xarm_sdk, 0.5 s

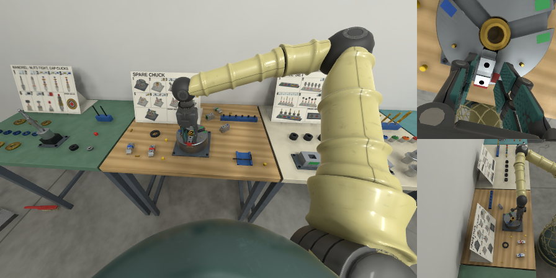R 612 -60 967, 0 0 -100, -34 -94 0, 36. Base. Head -15 45. Camera 129 -21 1425, 68 -18 -71, -26 -97 0
arm.set_servo_cartesian([612.5, -60.2, 966.8, 179.9, -0.3, -19.7])
arm.set_gripper_position(273)
base.move(0.0, 0.0, 0.0)
head.move(-15.0, 45.0)

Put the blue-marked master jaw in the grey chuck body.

arm.set_servo_cartesian([657.2, -146.7, 979.9, 180.0, -0.3, -39.2])
arm.set_gripper_position(335)
base.move(0.1, 0.0, 0.0)
head.move(-14.9, 44.9)
